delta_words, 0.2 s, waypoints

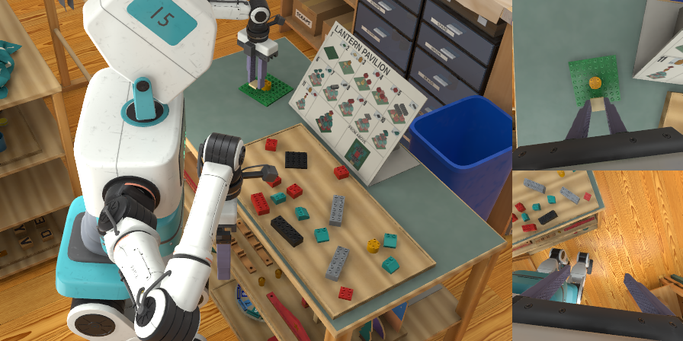R -33 1083 875, 0 100 0, 2 0 -100, 128. L 39 1343 1755, 0 100 0, 72 0 -69, 31. Base. Camera 2146, 2 70 71, 100 -3 0

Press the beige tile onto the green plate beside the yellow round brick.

R right 0 L right 1 down 7 tipaway 0 close 31 B500500500
